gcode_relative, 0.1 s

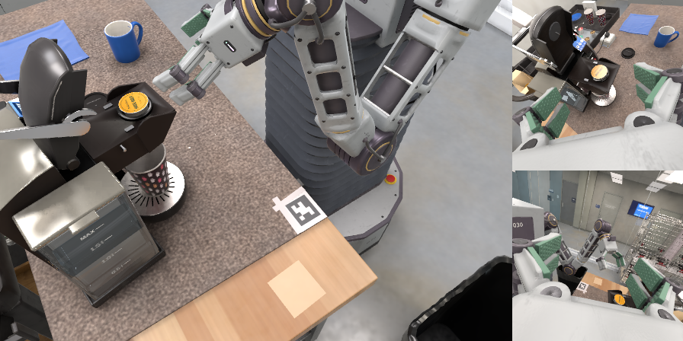R 462 -117 1287, -23 97 -7, 97 23 -2, 112. L 525 139 1128, 55 -55 -63, -70 -71 0, 112. Camera 672 591 1506, -29 -49 -82, -84 54 -2

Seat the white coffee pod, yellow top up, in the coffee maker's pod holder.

M2
